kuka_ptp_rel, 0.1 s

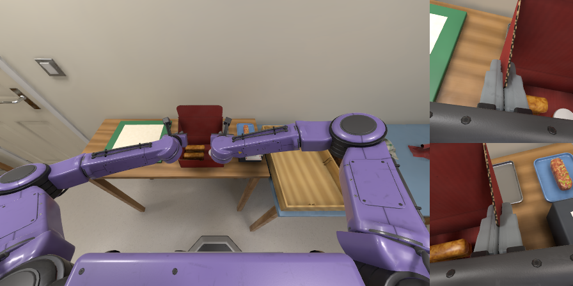R joints 100 21 63 108 8 87 84, 583 -34 153, 83 -4 -56, -5 -100 0, 5. L joints 75 52 88 120 -6 83 62, 585 167 152, 83 3 -55, 4 -100 0, 5. Torso joints 817. Base. Head 0 52. Camera 126 0 667, 62 0 -78, 0 -100 0

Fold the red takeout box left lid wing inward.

R: PTP_REL {A1 -0.25, A2 -1.71, A3 -2.88, A4 0.53, A5 -5.97, A6 3.36, A7 3.08}
R: GRIP(0.2)
L: PTP_REL {A1 -1.70, A2 0.01, A3 -1.73, A4 0.25, A5 -7.65, A6 0.64, A7 3.16}
L: GRIP(0.0)
